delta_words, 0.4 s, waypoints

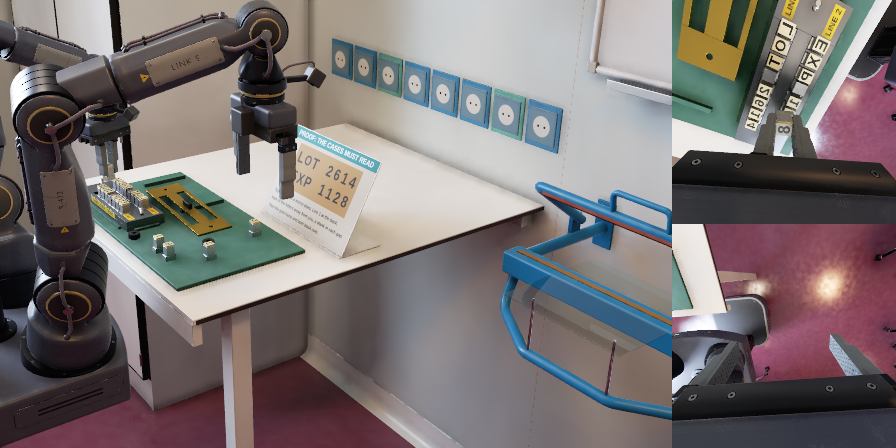R -101 480 1240, 0 100 0, 60 0 -80, 110. L -506 714 1888, 1 100 0, -58 0 -81, 17. Base. Camera 818, 1 41 91, 100 -1 0

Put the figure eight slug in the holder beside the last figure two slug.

R right 0 tipaway 0 L left 32 down 1 away 29 cw 17 close 7
